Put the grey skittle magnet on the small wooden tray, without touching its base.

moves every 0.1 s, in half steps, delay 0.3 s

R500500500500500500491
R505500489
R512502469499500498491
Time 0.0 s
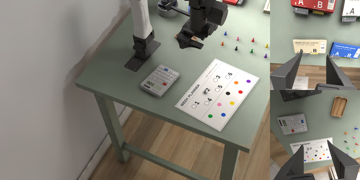C551 R519730488500600501559499581075 L629744586499600499558501581075

R523510447
R534520427500500500491
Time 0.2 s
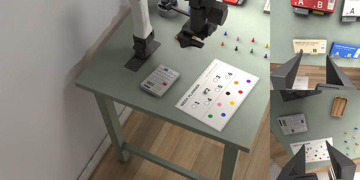C551 R519730488500600501559499581066 L629744586499600499558501581075

R540536415
R541550409497500500491
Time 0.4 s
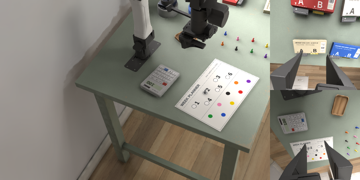C551 R520731485500600501559499581057 L629744586499600499558501581075

R539564413
R535576421497500500491
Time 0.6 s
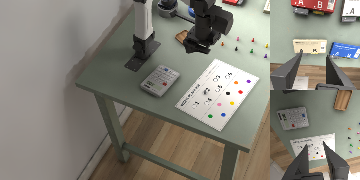C551 R524733478500600502559499580048 L629744586499600499558501581075

R526578437
R518566453
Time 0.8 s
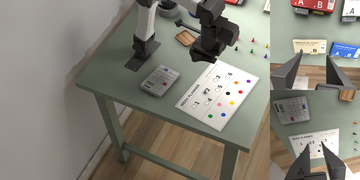C551 R528738470500600501560499580039 L629744586499600499558501581075

R510552469
R503544480
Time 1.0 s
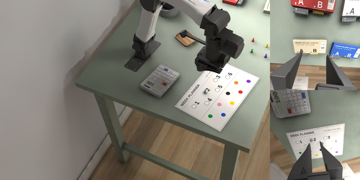C551 R531746464500600501560499580030 L629744586499600499558501581075

R497538490
R495532493
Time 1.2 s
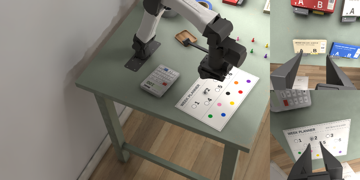C551 R533750461501600500560499580030 L629744586499600499558501581075

R495524496
R495516496
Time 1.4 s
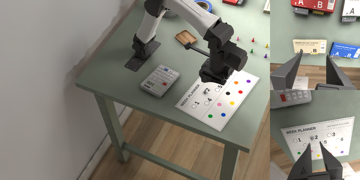C551 R534754459502600499560500580030 L629744586499600499558501581075

hold
hold
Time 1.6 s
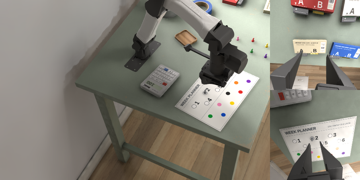C551 R534756458501600500560500580030 L629744586499600499558501581075

R495522493500498503500
R496532488497498502500
R494544485494498502500
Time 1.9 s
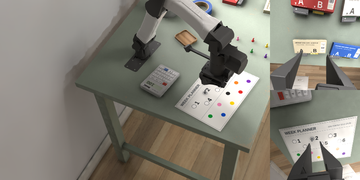C551 R534756458501600500560500580030 L629744586499600499558501581075

R492550481494500502500
R491548484495500503500
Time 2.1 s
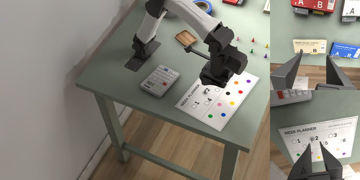C551 R534757458501600499559500580030 L629744586499600499558501581075

R494538487495500503500
R494528492497498502500
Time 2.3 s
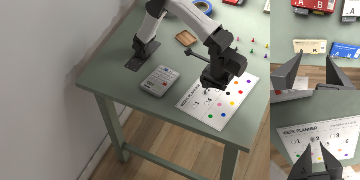C551 R534761457502600497559501581030 L629744586499600499558501581075

R493524493
hold
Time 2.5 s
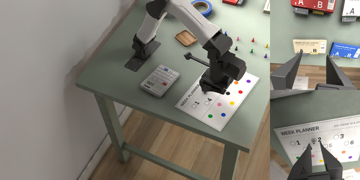C551 R534764455502600495560503580030 L629744586499600499558501581075

hold
hold
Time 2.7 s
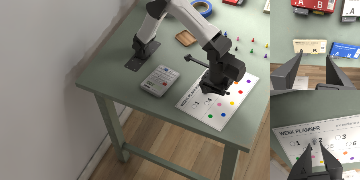C551 R534766455502600494559503580030 L629744586499600499558501581075

R496506498500500503484
R499502498500500500476
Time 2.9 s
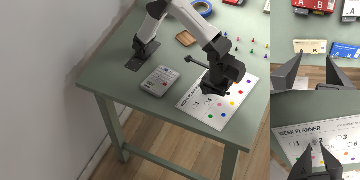C551 R534766454502600494559503580030 L629744586499600499558501581075

R499502498
hold
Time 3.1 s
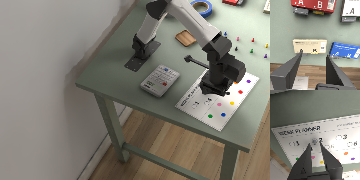C551 R534766455502600494559503580028 L629744586499600499558501581075

hold
R499502498498500501497
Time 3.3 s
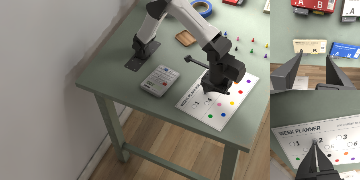C551 R534766455503600494559503580006 L629744586499600499558501581075

hold
hold
R497486500500500500505
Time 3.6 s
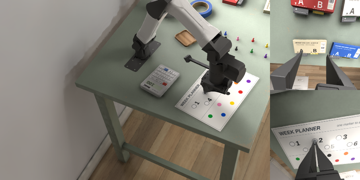C551 R534766455503600494559503580006 L629744586499600499558501581075

R496470505
R497450517
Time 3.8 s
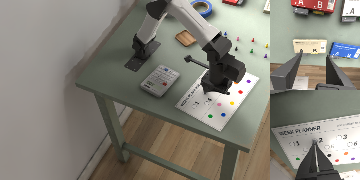C551 R534766455503600494559503581006 L629744586499600499558501581075

R498434531
R497428561
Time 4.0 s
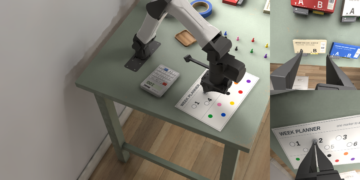C551 R534766455502600495559503581006 L629744586499600499558501581075

R491436590
R480454613
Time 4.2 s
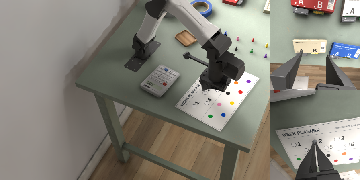C551 R532762458500600496559503581006 L629744586499600499558501581075

R471470619
R468482614
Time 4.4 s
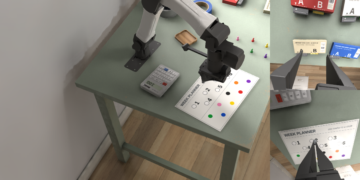C551 R533755464503600494559503581006 L629744586499600499558501581075

R466488610
R470492612
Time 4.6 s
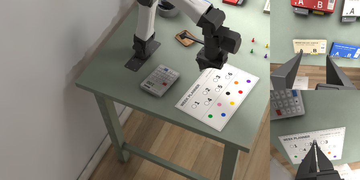C551 R531751475504600494559502581006 L629744586499600499558501581075

R472498616
R473502620
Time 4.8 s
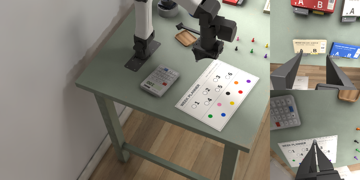C551 R529750486503600495559502581006 L629744586499600499558501581075

R471506619
R472514616
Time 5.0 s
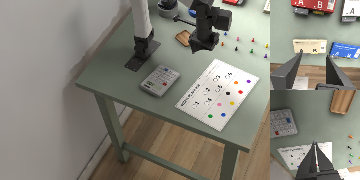C551 R527749497504600495559502581006 L629744586499600499558501581075

R473524607
R478530587
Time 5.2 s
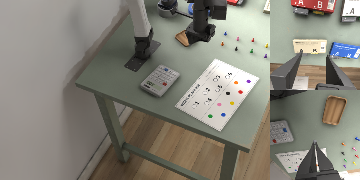C551 R525750509504600495559502581006 L629744586499600499558501581075

R486530559
R491530536
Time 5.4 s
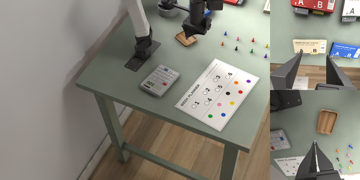C551 R523751521503600495559502581006 L629744586499600499558501581075

R494532519
R499530508
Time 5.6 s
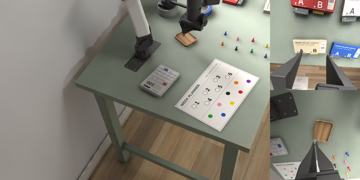C551 R521754529502600495559503581006 L629744586499600499558501581075

R500524503
R500518500
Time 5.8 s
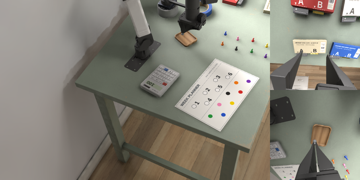C551 R520756533503600495559502581006 L629744586499600499558501581075

hold
R499508496
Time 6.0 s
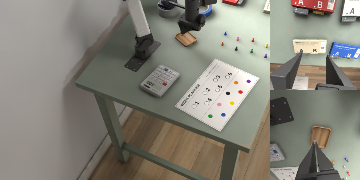C551 R520758534503600496559502581006 L629744586499600499558501581075

hold
R499508496
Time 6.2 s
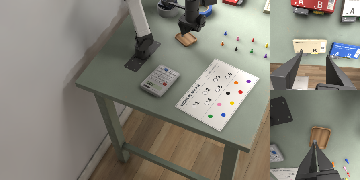C551 R520759534503600496559502581006 L629744586499600499558501581075

R503516498497500500500
R504526499499500498500
R506532501500500497500
R505532504500500497500
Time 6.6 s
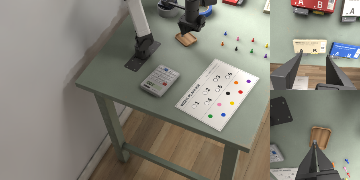C551 R520760534503600496559502581006 L629744586499600499558501581075

R505528504502500499500
R502522503
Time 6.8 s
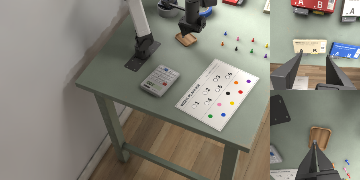C551 R521762534504600496559501581006 L629744586499600499558501581075

R499516506
R500514503503500500500
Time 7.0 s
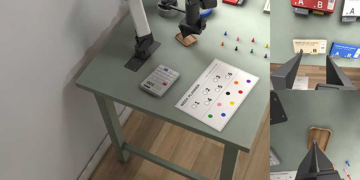C551 R522764534505600497559500581006 L629744586499600499558501581075

hold
hold
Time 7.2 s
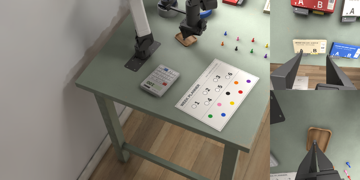C551 R522766535506600497559499581006 L629744586499600499558501581075

R498506501500500500500
R500502500500500500524
R499502498
R500502500
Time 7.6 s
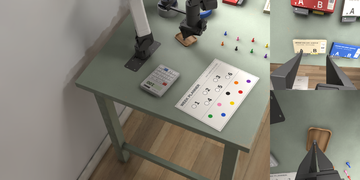C551 R522766535506600497559499581006 L629744586499600499558501581075

hold
R500498500
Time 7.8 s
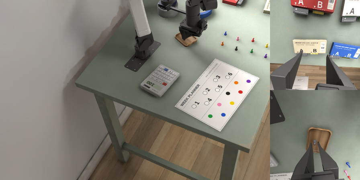C551 R522765534506600497559499581029 L629744586499600499558501581075

R500486500
R500466500
R506440501
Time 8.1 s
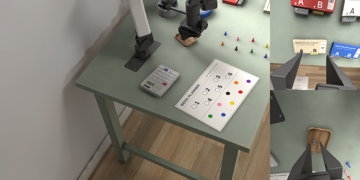C551 R522765534506600497559499581030 L629744586499600499558501581075

R511422502
R508418501
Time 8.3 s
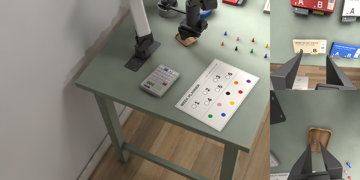C551 R521765534504600496559500581030 L629744586499600499558501581075

R501426502
R498440501
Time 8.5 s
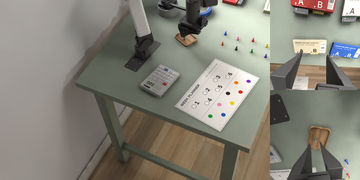C551 R522759534504600496559500581030 L629744586499600499558501581075

R497454500
R497470502
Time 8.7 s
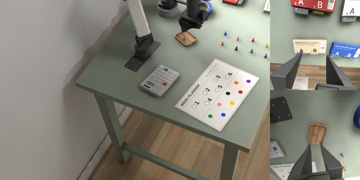C551 R522752534505600497559500581030 L629744586499600499558501581075

R500482503
hold
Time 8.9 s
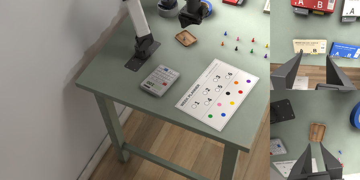C551 R522748534505600496559500581030 L629744586499600499558501581075

hold
hold
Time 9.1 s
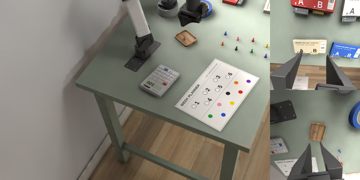C551 R522745534504600496559500581030 L629744586499600499558501581075

hold
hold
